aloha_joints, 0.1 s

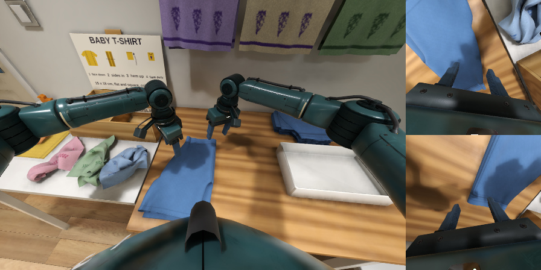R joints 80 19 -87 70 87 -79 22, 550 -56 859, 1 16 -99, -48 87 14, 63. L joints 80 32 -87 96 83 -86 10, 469 107 872, 0 -4 -100, 81 59 -3, 63. Torso joints 362. Base. Head 0 45. Camera 111 0 1292, 71 0 -71, 0 -100 0
[1.398, 0.560, -1.520, 1.674, 1.443, -1.507, 0.172, 0.58, 1.395, 0.332, -1.518, 1.227, 1.510, -1.375, 0.388, 0.58, 0.362, 0.000, 0.000, 0.000, 0.001, 0.786]

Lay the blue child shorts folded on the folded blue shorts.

[1.396, 0.528, -1.513, 1.611, 1.445, -1.487, 0.033, 0.56, 1.389, 0.340, -1.512, 1.246, 1.510, -1.374, 0.240, 0.56, 0.362, 0.000, 0.000, 0.000, 0.001, 0.785]
